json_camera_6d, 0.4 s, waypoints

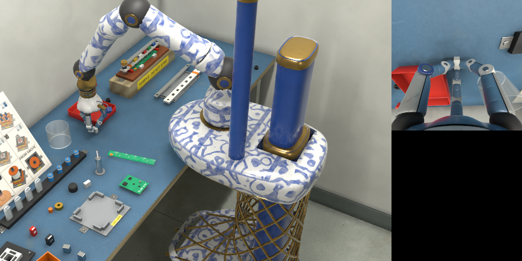R -377 -14 1945, 0 77 64, -90 28 -34, 9, tips 0 -13 146, 11 7 146, -9 5 145. Base. Camera 1275, 0 -77 -64
{"arm": {"position": [-0.377, -0.014, 1.945], "rotation": [0.445, 0.576, -0.685, -0.895, 0.284, -0.344], "gripper": 0.009, "thumb": [0.000, -0.013, 0.146], "index": [0.011, 0.007, 0.146], "middle": [-0.009, 0.005, 0.145]}, "base": [0.000, 0.000, 0.000]}

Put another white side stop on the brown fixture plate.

{"arm": {"position": [-0.328, -0.065, 1.937], "rotation": [0.301, 0.608, -0.735, -0.954, 0.189, -0.234], "gripper": 0.000, "thumb": [0.000, -0.005, 0.142], "index": [0.001, -0.001, 0.140], "middle": [0.000, 0.002, 0.140]}, "base": [0.000, 0.000, 0.001]}
